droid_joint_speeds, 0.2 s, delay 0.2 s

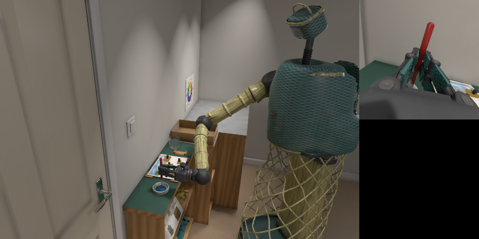R joints 53 19 91 90 -33 104 100, 829 -33 135, 87 -50 1, -50 -87 1, 13. Torso joints 794. Camera 1033 1161 944, -23 -89 -38, -97 24 1

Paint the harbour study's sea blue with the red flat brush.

[0.00, 0.00, 0.00, 0.00, 0.01, 0.00, 0.01, 1.00, 0.001]
